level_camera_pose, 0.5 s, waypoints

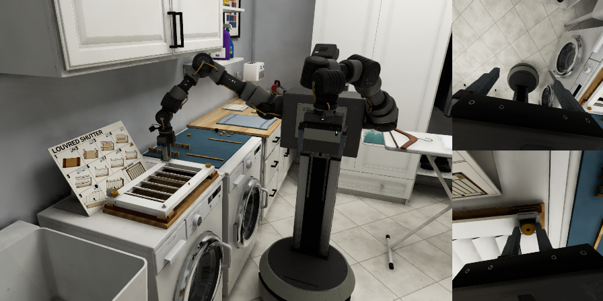R -297 606 1464, 0 100 0, 25 0 97, 31. L 292 357 910, 0 100 0, -92 0 40, 110. Base. Camera 692, 0 37 93, 100 0 0
R426652616500600500525500597031 L573589478500600500408500540110 B500500500

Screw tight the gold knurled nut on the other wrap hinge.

R426651617500600500482500598018
